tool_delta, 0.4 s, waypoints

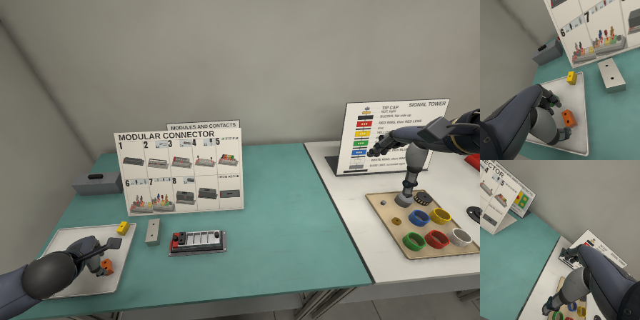R 326 318 310, 0 100 0, -10 0 99, 96, tips 15 -12 123, 21 106 124, 4 106 125, -13 107 122, -28 104 102. L -388 597 223, 0 100 0, 54 0 -84, 29, tips 15 -17 124, 15 -77 125, 6 -44 74, -10 -40 66, -22 -39 60. Base. Head -6 43. Camera 655, 0 68 73, 100 0 0

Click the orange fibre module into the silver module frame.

R500500500 L499500521500500500499t500500500i499500500m500500500r500500500l500500500 B500500500
